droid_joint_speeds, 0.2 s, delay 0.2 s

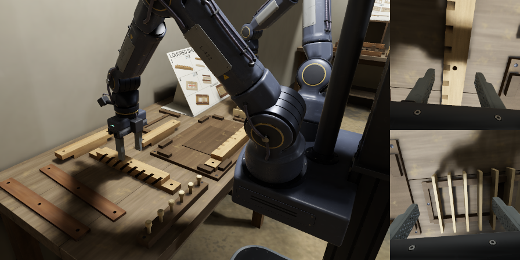R joints 1 15 -26 111 -15 48 -16, 373 -379 964, 0 0 -100, 0 -100 0, 110. L joints 5 36 -1 103 -29 44 17, 465 249 894, 0 0 -100, 0 -100 0, 60. Torso joints 541. Base. Camera -97 773 1338, 48 -76 -44, -84 -55 2

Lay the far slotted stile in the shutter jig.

[0.00, 0.00, 0.00, 0.00, 0.00, 0.00, 0.00, 0.00, 0.03, 0.17, -0.06, 0.00, -0.06, -0.19, 0.04, 0.46, 0.000, 0.000, 0.000, 0.00]
